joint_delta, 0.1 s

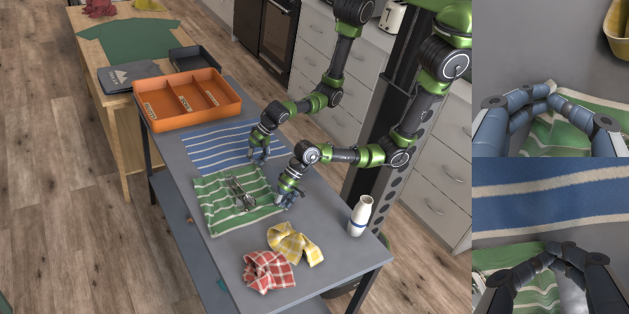R joints -17 -1 105 -11 -65 -155, 508 -96 26, 0 9 -100, -100 8 1, 0, tips 0 -3 142, 12 3 144, -12 5 144. L joints -14 0 102 -19 -67 -150, 523 147 15, 0 0 -100, 97 25 0, 0, tips 0 5 139, 12 -9 143, -12 -8 143. Torso joints 677. Base. Camera 1150 924 1083, -35 -67 -65, -90 42 5

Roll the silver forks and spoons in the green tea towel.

Rt500517489i500486492m500485492 Lt500486495i500514496m500514495 B500500500
